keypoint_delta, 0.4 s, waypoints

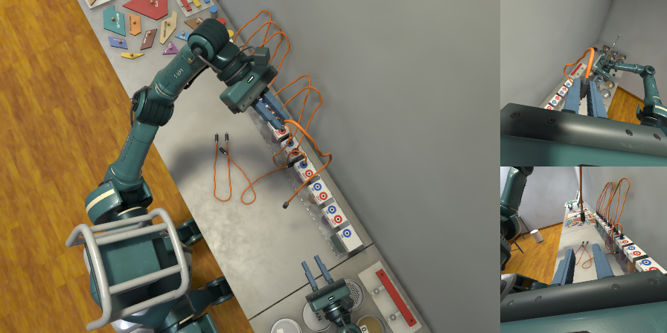R 217 1111 50, -41 12 90, 91 1 41, 30. L 88 719 316, 68 51 -53, -62 -1 -79, 13. Base. Camera 1429, 4 96 29, 100 -4 0

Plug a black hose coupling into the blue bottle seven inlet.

R443486628507492505508503501 L500500501508500509492500489 B500500500
